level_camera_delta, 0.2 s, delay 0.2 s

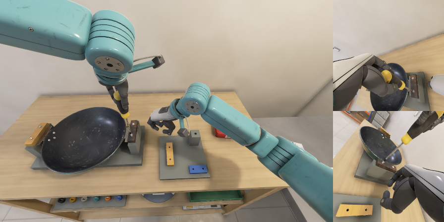R -21 434 312, 0 100 0, -90 0 44, 6, tips 17 32 106, 18 63 108, 6 43 75. L -138 274 307, 0 100 -1, 63 0 -78, 23, tips 16 -26 124, 25 -64 126, 6 -63 125. Base. Head -3 46. Camera 576, 0 72 70, 100 0 0

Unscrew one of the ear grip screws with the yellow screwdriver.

R500500500500500500499t500499500i500500500m500500500 L502500498500608500485t503479494i497513496m500508497 B500500500
